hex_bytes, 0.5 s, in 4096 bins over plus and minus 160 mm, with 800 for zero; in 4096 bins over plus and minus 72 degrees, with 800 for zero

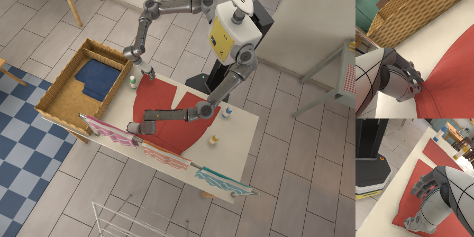R -83 1375 847, 0 100 -1, 91 -1 -42, 55, tips 13 15 134, 25 85 136, 7 86 135, -11 86 132. L -146 1383 413, 0 100 -1, 96 0 -27, 0, tips 18 -47 132, 28 -59 135, 6 -59 135, -11 -54 131. Base. Camera 2218, 10 93 34, 99 -10 0

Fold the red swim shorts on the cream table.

7E08228247E88007F16EA80080080080080080080080080080080E7FA800800800800800800FFF800800800800800800800800800800814800800800800
